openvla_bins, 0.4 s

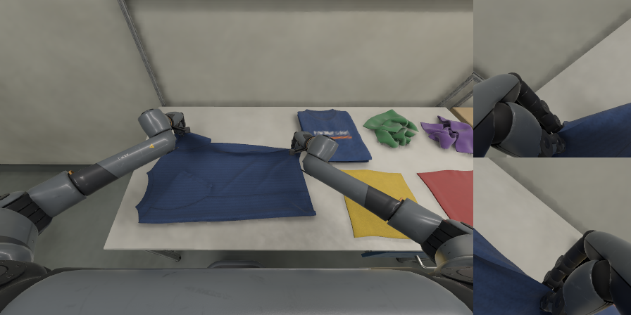R 259 -39 790, -1 45 89, 1 -89 45, 0, tips 16 36 124, 24 51 125, 6 53 126, -13 47 121. L -229 -108 750, 0 45 89, 1 89 -45, 0, tips 17 -36 124, 24 -51 125, 6 -50 126, -13 -48 121. Base. Head 0 55. Camera 1506, 0 -57 -82

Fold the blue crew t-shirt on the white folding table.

129 136 120 142 128 128 0 128 128 128 128 128 128 128 128 128 128 128 128 128 155 103 140 127 128 1 128 128 128 128 128 128 128 128 128 128 128 128 128 128 128 128 128
